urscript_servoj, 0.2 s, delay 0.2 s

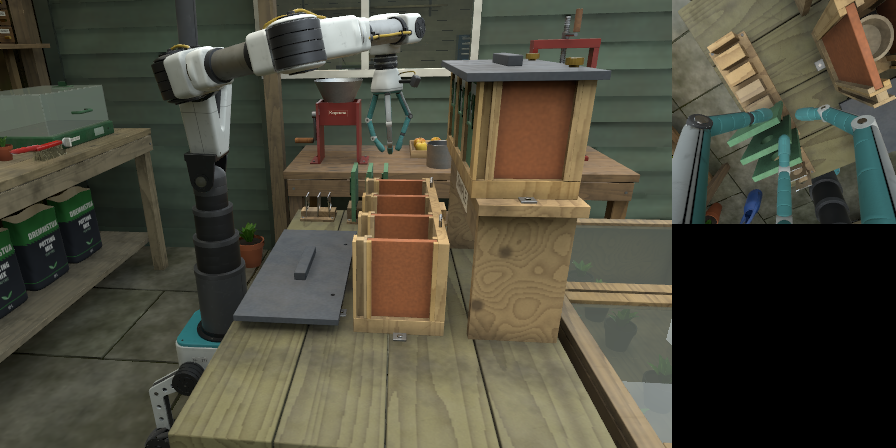R joints 105 36 -93 93 -83 91 27, 543 -87 228, 7 0 -100, -86 -51 -6, 33, tips 0 -23 200, 20 11 199, -19 12 199. Torso joints 339. Base. Camera 525 -1364 500, -10 93 -36, 100 9 -2
servoj([1.8359, 0.6252, -1.6290, 1.6246, -1.4491, 1.5929, 0.4672])
rq_move(207)
set_thumb([0.000, -0.023, 0.200])
set_index([0.020, 0.011, 0.199])
set_middle([-0.019, 0.012, 0.199])
set_torso([0.339])
set_base([0.000, 0.000, 0.0000])

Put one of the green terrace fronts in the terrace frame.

servoj([1.8392, 0.4924, -1.6647, 1.5622, -1.4018, 1.5758, 0.9109])
set_middle([-0.019, 0.011, 0.199])
set_base([0.000, 0.000, 0.0002])
